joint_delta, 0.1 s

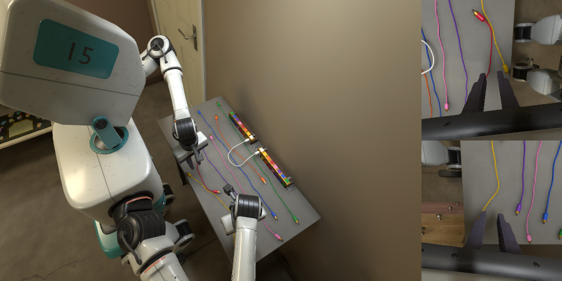R joints 126 84 -124 135 -88 87 -32, 316 -329 897, 5 0 -100, 99 -14 5, 24. L joints 113 6 -105 117 -78 71 24, 297 -21 896, 7 1 -100, -99 -12 -7, 24. Torso joints 315. Base. Camera 140 -423 1693, 29 49 -82, 86 -51 0

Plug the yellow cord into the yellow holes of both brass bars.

R492580501509480548563500 L492485495515513479649500 B500500500
